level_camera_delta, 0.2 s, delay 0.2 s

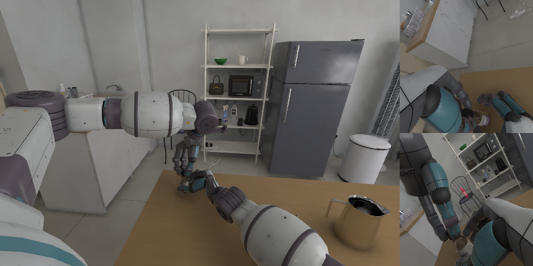R -57 497 635, -85 39 34, 37 0 93, 46, tips 21 25 153, 30 91 154, 6 91 154. L -62 442 641, -12 94 -32, 58 -20 -79, 14, tips 22 -38 153, 30 -75 154, 5 -70 155. Camera 530, 0 40 92, 100 0 0

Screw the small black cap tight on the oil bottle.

R500499500500500500499t500500501i500499500m500500500 L500503501500493503486t499497499i499502500m501503499
